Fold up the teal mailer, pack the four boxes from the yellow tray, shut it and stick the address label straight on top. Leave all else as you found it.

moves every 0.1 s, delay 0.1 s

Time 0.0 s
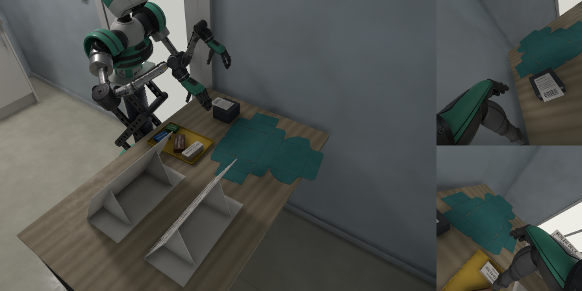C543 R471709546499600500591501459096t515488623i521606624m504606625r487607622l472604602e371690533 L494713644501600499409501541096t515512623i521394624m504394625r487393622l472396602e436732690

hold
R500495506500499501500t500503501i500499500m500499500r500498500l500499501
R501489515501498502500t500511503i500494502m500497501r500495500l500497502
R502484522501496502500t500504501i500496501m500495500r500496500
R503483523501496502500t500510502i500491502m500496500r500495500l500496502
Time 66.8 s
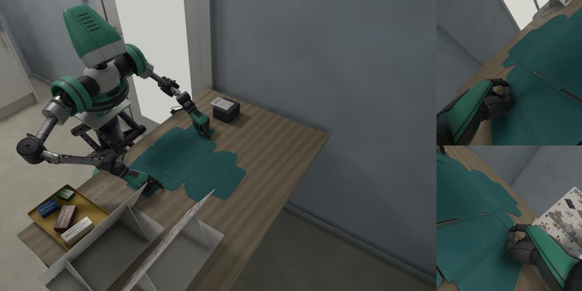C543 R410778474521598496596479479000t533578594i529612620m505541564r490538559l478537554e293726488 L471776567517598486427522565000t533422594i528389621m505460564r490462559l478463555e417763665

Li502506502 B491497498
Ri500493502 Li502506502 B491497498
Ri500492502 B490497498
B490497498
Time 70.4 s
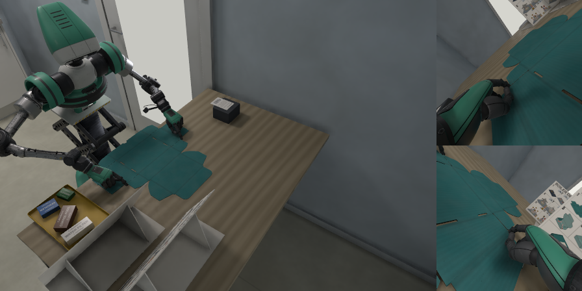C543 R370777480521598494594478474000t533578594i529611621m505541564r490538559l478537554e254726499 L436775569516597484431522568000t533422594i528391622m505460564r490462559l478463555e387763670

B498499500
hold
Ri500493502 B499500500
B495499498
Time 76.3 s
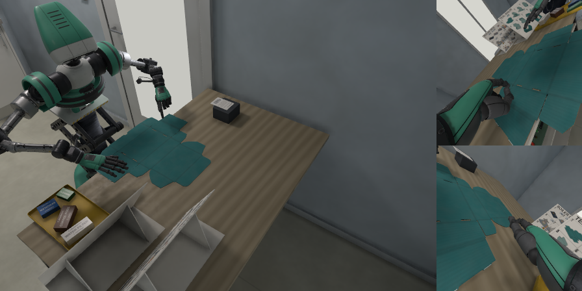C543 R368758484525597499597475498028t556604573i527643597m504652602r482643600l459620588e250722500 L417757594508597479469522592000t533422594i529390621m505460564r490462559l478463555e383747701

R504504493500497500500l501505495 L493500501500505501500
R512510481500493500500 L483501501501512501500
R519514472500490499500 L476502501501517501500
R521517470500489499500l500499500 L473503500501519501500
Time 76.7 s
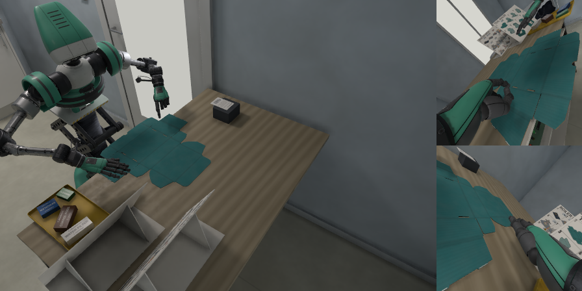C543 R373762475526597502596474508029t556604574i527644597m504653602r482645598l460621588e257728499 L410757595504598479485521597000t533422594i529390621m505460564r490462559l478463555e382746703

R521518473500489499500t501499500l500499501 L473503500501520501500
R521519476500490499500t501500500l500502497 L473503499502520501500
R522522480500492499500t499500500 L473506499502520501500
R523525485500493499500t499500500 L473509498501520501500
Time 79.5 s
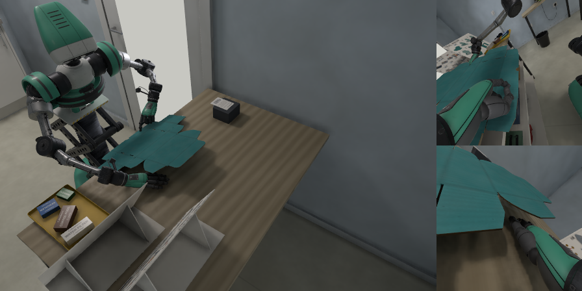C543 R410783480527596507593473524029t556604574i527644597m504653602r482645598l461620589e302739507 L392781594495598483526518595000t533422594i529391621m505460564r490462559l478463555e377750703

L500485496
L501477493
Ri500501499 L501474490500498500500i500499500
Ri500500499 L502476483498494500500
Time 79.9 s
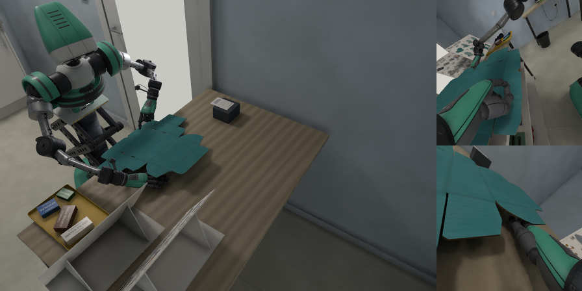C543 R410783480527596507593473524030t556604574i527644597m504653602r482645598l461620589e302739507 L392773592495598483526518595000t533422594i529391621m505460564r490462559l478463555e380750700

Ri500499500 L503482475496488500500
L503490468495483501500
L503497465494481501500
L503501464493481500500
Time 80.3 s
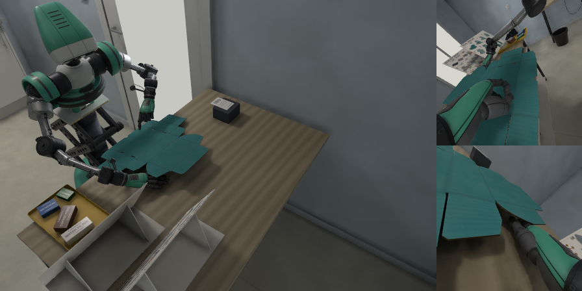C543 R410783480526596507593473524029t556604574i527643597m504653602r482645598l461620588e302739507 L393768578498597475502525597000t533422594i529390621m505460564r490462559l478463555e382756692

L503503463493481499500
L501506466494482498500
L500512471496486498500
L498516481497491499500
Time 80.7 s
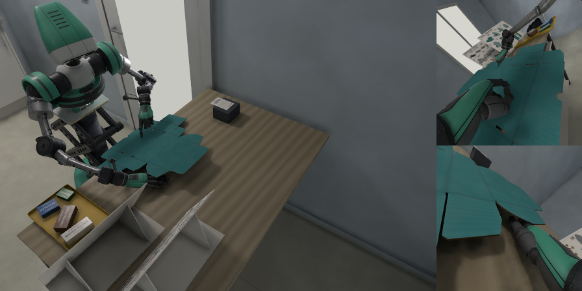C543 R410783480527596507593473524029t556604574i527643597m504653602r482645598l461620588e302739507 L394771566505595470483531594000t533422594i529390621m505460564r490462559l478463555e378765681

R500499500 L498516489
R500489504500498500500 L497516495
R501473511500494500500i501500501 L498515497
R499462516500491500500 L497513498
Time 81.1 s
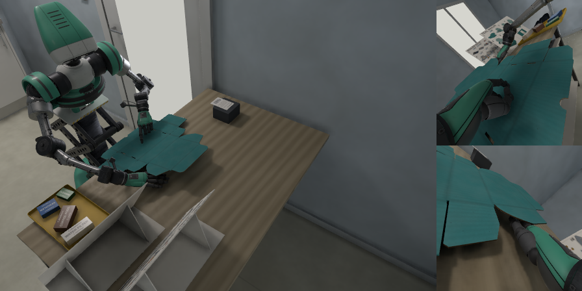C543 R410777483526596508592472529029t556604574i527643597m504653602r482645598l461620588e301738506 L393776562507594467480534592000t533422594i528387620m505460564r490462559l478463555e375768679

R495460518500490500500 L498511499
R491461518500490500500
R488462519500490500500i499500500e489489490 Li502505502
R485465520500491500500i499500499
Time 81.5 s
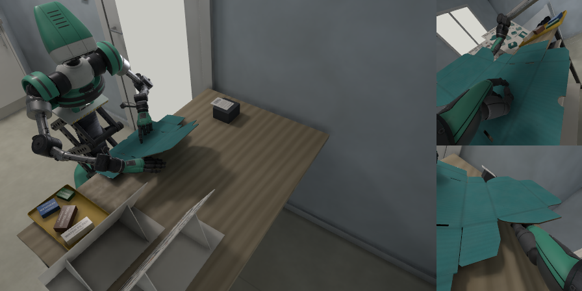C543 R406761490525596511587472541029t553604575i527643598m504653602r482645598l461620588e298734503 L393776562507593464480537591000t533422594i528384618m505460564r490462559l478463555e373768681

R480469521500492501500t503500499 Li501509504
R475475522501492501500t504499499 Li501510504
R471482522501491500500 Li501511505
R469491522501492500500t503500499 Li500509504
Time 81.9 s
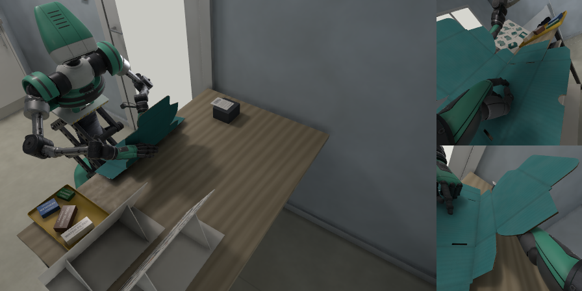C543 R397752498524596514582472549029t555604575i527643597m504653602r482645598l461621588e290733500 L393777562507593464480536591000t533422594i531386619m505460564r490462559l478463555e373768681

R469499522500494501500t504499499 Li499510504
R470504521500496501500t503499499 Li499510504
R471508520t504499499e467499497 Li498510504
R473511519t503499499 Li498510504
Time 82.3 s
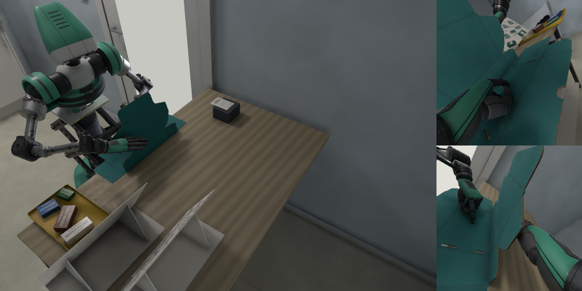C543 R384753507523596515580473554029t555604574i527643597m504653602r482645598l461621588e277734499 L393777562507594466480535592000t533422594i531388621m505460564r490462559l478463555e374768680

R474514518
R476517517t502499500 Li497511503
R477519516
R483515511t502499501
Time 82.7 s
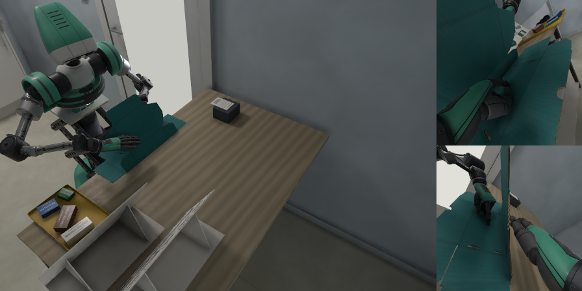C543 R373761516522596515580473554029t556604573i527643597m504653602r482645598l461621588e264733499 L393777562507594466480535592000t533422594i529389621m505460564r490462559l478463555e374768680

R492508505t501499501
Rt501499501 L501505502i498511503
hold
Li497512504
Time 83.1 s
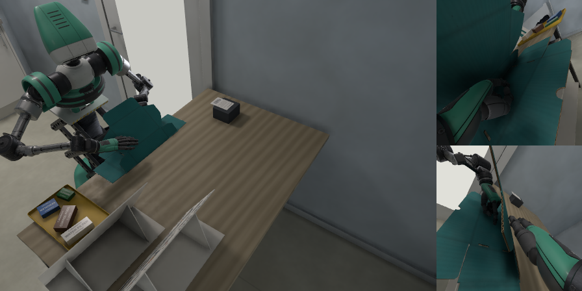C543 R372762516522596516580473554029t557604574i527643597m504653602r482645598l461621588e262733500 L393777562507594466480534592000t533422594i530389620m505460564r490462559l478463555e374768680

Rt500500501l500499501 Li497512504
Rl499502497
R501500500 Li497513504
Rt501499501
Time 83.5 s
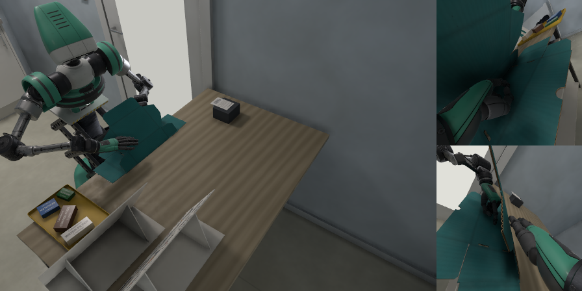C543 R372762516522596516579473554029t556604574i527643597m504653602r482645598l460620588e262733500 L393777562507594466480534592000t533422594i529389621m505460564r490462559l478463555e374768680

Rt500499501
Li497514505
hold
R503498498500501500500
R513488490500504500500t499500500
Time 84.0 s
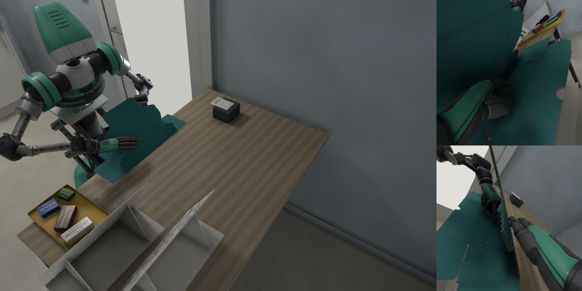C543 R373761516522596516580473554030t556603575i527643597m504653602r482645598l460621588e262733499 L393777562507594466480535592000t533422594i529389621m505460564r490462559l478463555e374768680

R525479482500507500500
R532477477500508500500t502500500 Li498513504
R534481476500509500500
R535488475499509499500t502500500
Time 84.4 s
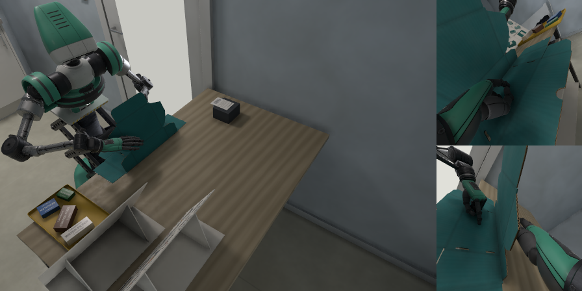C543 R386753506524596513586473544030t557603575i527643597m504653602r482645598l460621588e273733499 L393777562507594466480535592000t533422594i529389621m505460564r490462559l478463555e374768680

R536495475499509499500t499501500e532497501
R536505475499509500500t499501500 Li497512503
R534513475499509500500t501500500
R530524476499509499500 Li497513503
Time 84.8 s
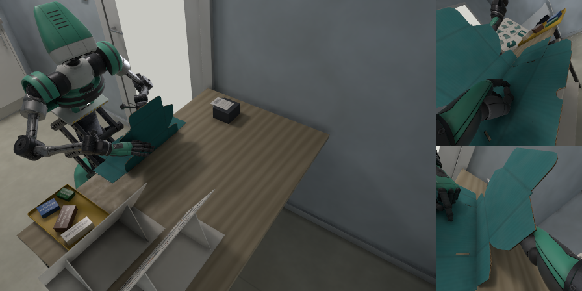C543 R400755495525596510590473533030t557603575i527643597m504653602r482645598l460621588e287733500 L393777562507594466480535592000t533422594i529390621m505460564r490462559l478463555e374768680

R523526474499510499500t500500499l500502497 L501503502
R507516466500509499500 L502491501503501500500
R491501459499508499500t498501500 L504480501504504500500i498513504
R480494455499507499500 L507474499506509501500i499508502e524490484
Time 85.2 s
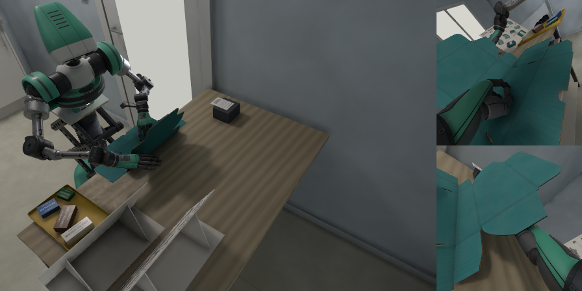C543 R402760483527596507593473524029t556604574i527643597m504653602r482645598l461621588e290734501 L393774562506595468482533593000t533422594i527401624m505460564r490462559l478463555e377767678

R474496458499505500500 L509475497507514501500i501494499
R468501464500500500500 L510479496508517501500i502489497
R462505472500495500500t501499500 L511482495508517501500i502490497
R458508481500492500500e475498496 L511483495508517501500i501494498
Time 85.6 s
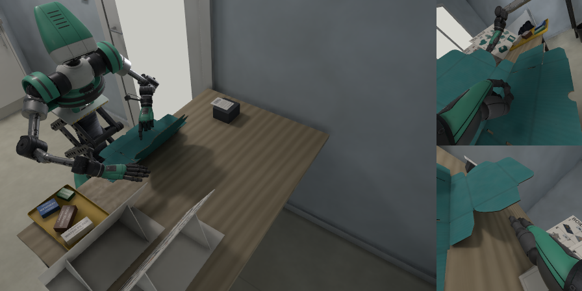C543 R387760468527596507593472524029t555604574i527643597m504653602r482645598l461621588e283733499 L398764560499598479505521598000t533422594i528392622m505460564r490462559l478463555e388760669

R457509490500490500500t501500500 L510483494507517500500
R457509501501489499500 L509483494507517499500
R459509511501489499500t499501500 L509484492507517498500
R461508520501490498500 L510484492507517498500
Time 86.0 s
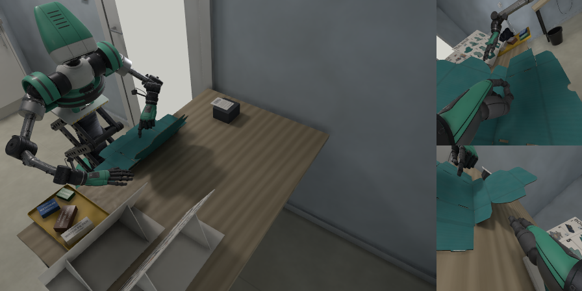C543 R372764468527596510589471536029t556604574i527643597m504653602r482645598l461621588e271733499 L401758558497599489527512596000t533422594i528390621m505460564r490462559l478463555e396753658

R463506526502490498500 L509484491507517498500
R464506528502490498500t501499500 L508483491507517498500
R467505526502491498500t501499500e465488504 L507485491506515497500
R480504517t500500501 L505491495504509498500
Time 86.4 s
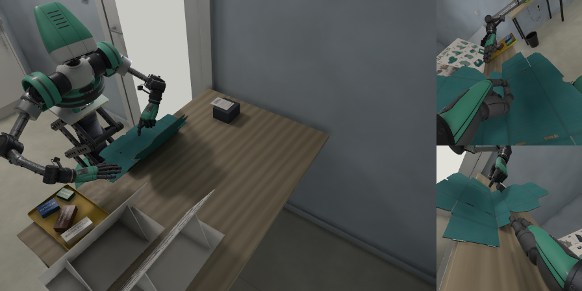C543 R357766479529594515582467547029t556604574i527643597m504653602r482645598l461621588e254731501 L404752555499600499549502587000t533422594i528390621m505460564r490462559l478463555e401744646

R493501508502498500500
R500500503t499501500
L500500500
R500500500500500500500
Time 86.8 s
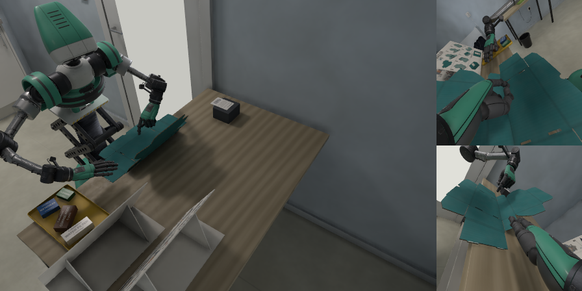C543 R356766481529594517581466547029t556604574i527643597m504653602r482645598l461621588e253730501 L405751555500600500551500586000t533422594i528390621m505460564r490462559l478463555e401743644

Rt501500500 Lt499508510i499501501m500501506r500501501
Lt496531526i496502502m500498526r500504516l501502506
Lt491559531i494503503m499470554r499489548l501501529
Rt499500500l500499501 Lt487571520i494504502m499447552r497452560l498476551
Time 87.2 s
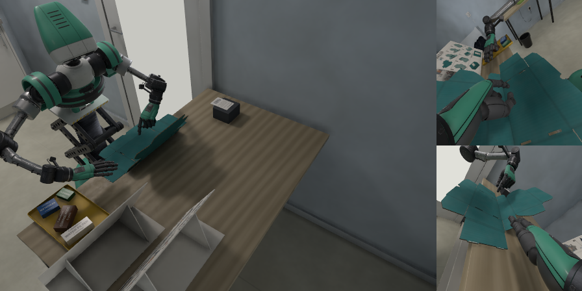C543 R356766481529594517581466547030t557603574i527643597m504653602r482645598l461621588e253730501 L405751555500600500551500586029t527464625i524392623m505448608r489462594l480467574e401743644

Rl499502497 Lt487556505m499439531r498434543l492437542
Rt498501500 Lt490535496m500460507l493434517
Lt495517496m500481500r500477500l498463497
Lm500493499r500487498l501489495
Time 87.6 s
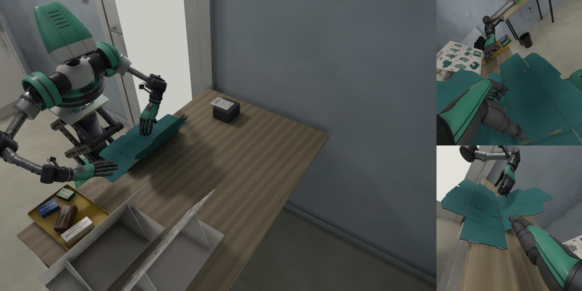C543 R356766481529594517581466547029t556604574i527643597m504653602r482645598l460620588e253730501 L405751555500600500551500586096t515511624i521396625m504395626r488401623l473403606e401743644

Rt499500500 Ll500493496
R496500503500499500500 L498503498500501500500l499494497
R482501514501497499500 L492516491500504500500l499494497
R468502527501495498500t501500500l500502497 L486528485500507500500l499496498
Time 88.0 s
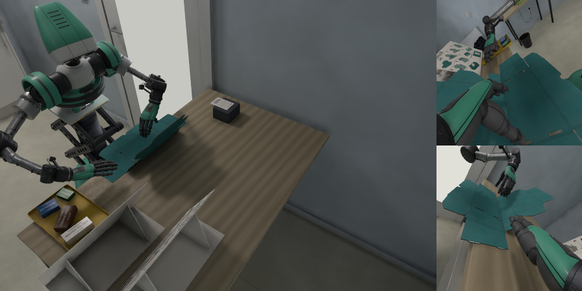C543 R351767484530594519580465549029t555604574i527643597m504653602r482645598l460621588e250728502 L403755552499600500554500584096t515513623i521396625m504394625r488393622l472397603e400744643

R461503534501494498500 L485532486500506500500
R463502535501493498500e473426504 L490527491499504500500
R469502532502494498500e488426505 L496519496
R472502527502495499500t501500500e491451508 L499513499500501500500
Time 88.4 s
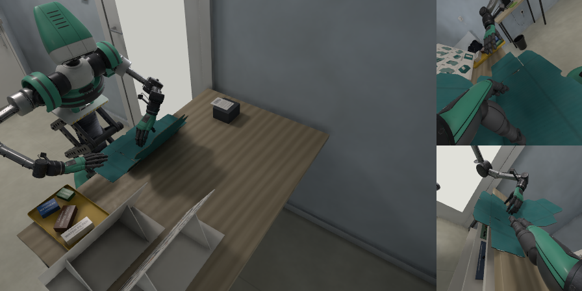C543 R337768498531592522574462555029t556604574i527643597m504653602r482645598l461620588e238702504 L399765549499600500558500581096t515513623i521396625m504394625r488393622l472396602e397748642

R472504526502496499500e485479512 L499511500
R470504528502495499500t499500500e478493515 L499511499
R468507533502495499500t497501500e476498517 L499512500
R470511538502495499500t496501500e480495516 L500511500
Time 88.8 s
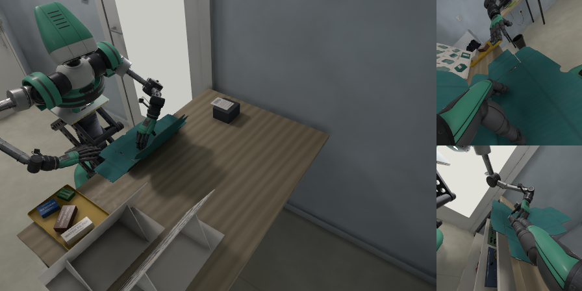C543 R326770511532591526570459559029t555604574i527643597m504653602r482645598l461620588e231696510 L399770548499600500558500581096t515513623i521396625m504394625r488393622l472396602e396749642

R473517542502496499500t499500500e484496514 L500512501
R478523544501497500500e486501512 L500511501
R484527544501498500500e490508508
R489531544e496508502 Lm500501502
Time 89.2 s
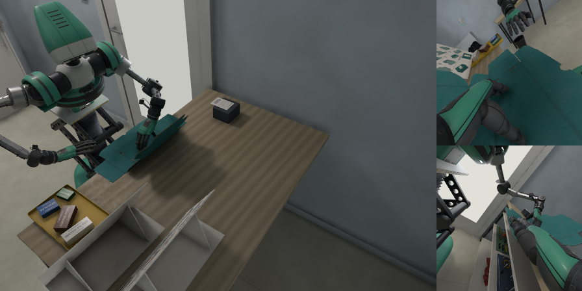C543 R318778527532591528567458561029t555604574i527643597m504653602r482645598l461620588e225696515 L399771549499600498558503581096t515513623i521396625m504393624r488393622l472396602e396750643

R494531542e501509497 Lt500499500
R502530539
R511527535
R520523528 Lm500500502
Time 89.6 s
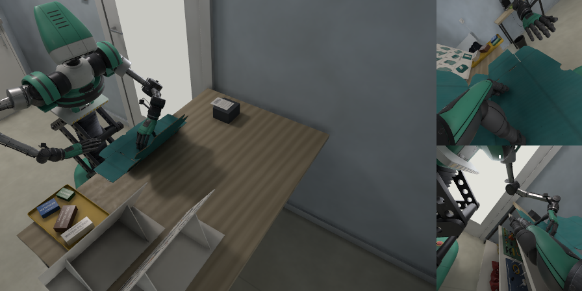C543 R319790544531591528567458561029t555604574i527643597m504653602r482645598l461621588e227701512 L399770549499600497558503581096t515513622i521396625m504394624r488393622l472396602e396751643

R526518521 Lt500498501
R529513515
R530509511 Lt500497501
R530505508 Lm499500502
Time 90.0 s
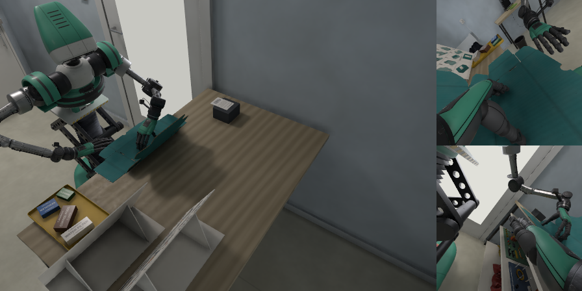C543 R330796551531591528567458561029t555604574i527643597m504653602r482645598l461621588e236712505 L399770548499600497558503581096t515513623i521396625m504394625r488393622l472396602e396751643

R530503506
R529502505
R527502505
R518501503 Lm499500501
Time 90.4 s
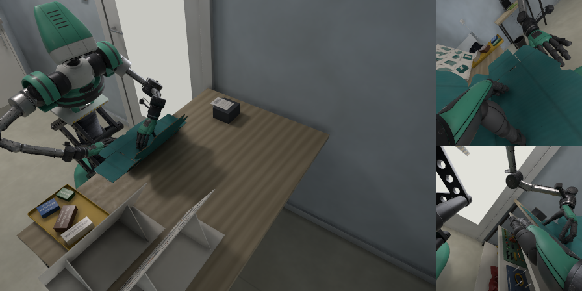C543 R342797554531591529567458561029t555604574i527643597m504653602r482645598l461621588e245720502 L399770549499600497558503581096t515513623i521396625m504394626r488393622l472396602e396751643

hold
Lt500497500m499499501
hold
hold
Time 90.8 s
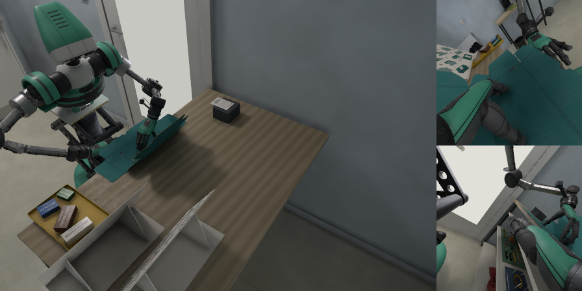C543 R343797554531591528567458561029t555604574i527643597m504653602r482645598l461621588e246721501 L399770549499600497558503581096t515511623i521396625m504394626r488393622l472396602e396751643

Lt500497501
Rl500499501 Lt500497501
R500501498l499502497 Lt500496501
hold
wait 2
